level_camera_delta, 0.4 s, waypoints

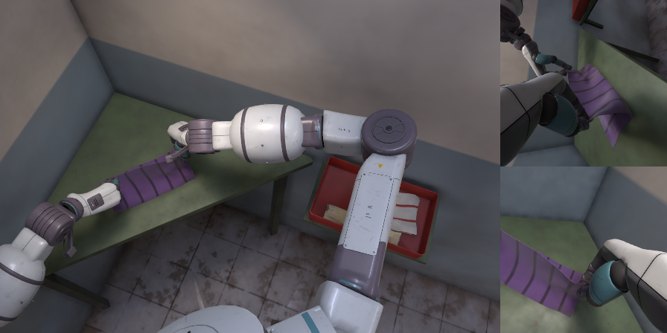R -212 1173 595, -8 99 -13, -48 8 87, 0, tips 22 48 153, 25 66 155, 7 53 150. L -430 1169 480, -27 76 60, -91 0 -41, 0, tips 20 -53 153, 25 -67 155, 5 -59 154. Base. Camera 1286, 0 90 43, 100 0 0

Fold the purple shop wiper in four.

R488516522496499493501t503528488i504478491m500500499 L487516521489497495501t505473488i503521491m501508495 B500500500
